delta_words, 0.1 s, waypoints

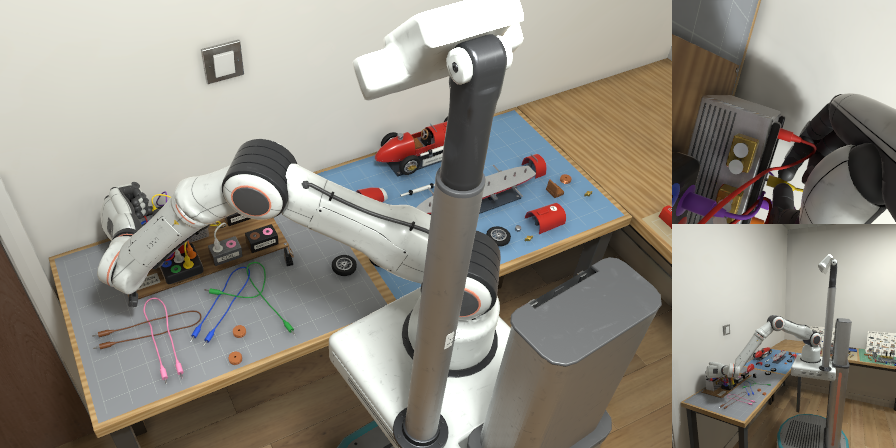R -416 1162 1152, 44 38 81, -87 -4 49, 0, tips 24 52 155, 26 78 157, 9 62 99, -14 58 89, -30 56 80. Base. Camera 1269, -1 73 69, 100 1 0

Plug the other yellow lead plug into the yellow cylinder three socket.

R right 2 down 4 near 1 tipaway 0t501504499i501495497m500500500r500501499l501500500 B500500500
